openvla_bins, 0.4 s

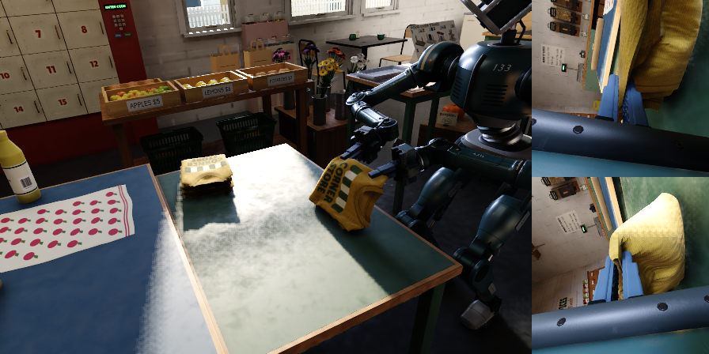R 250 -57 1091, -79 49 -38, 26 81 52, 7. L 305 0 979, -93 36 -10, 25 81 53, 7. Base. Camera 618, -7 -88 -47

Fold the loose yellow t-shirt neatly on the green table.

111 112 110 128 128 128 10 112 112 111 128 128 128 9 128 128 128
